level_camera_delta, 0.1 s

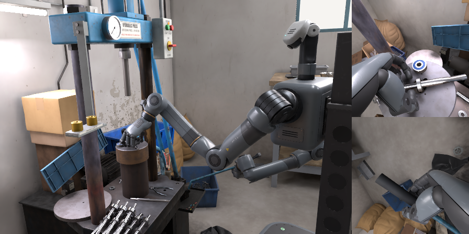R 322 655 1468, -18 0 98, 20 98 4, 17, tips 17 30 124, 25 64 125, 6 64 125, -14 64 121. L -203 411 1162, -15 95 27, 72 -8 68, 13, tips 17 -26 107, 26 -66 109, 6 -44 75, -13 -40 67. Base. Camera 1168, -1 24 97, 100 4 0

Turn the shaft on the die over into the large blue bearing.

R500500500500500500501t500500500i500500500m500500500r500500500 L500502500500500500497t500497500i500504500m500500500r500500500 B500500500
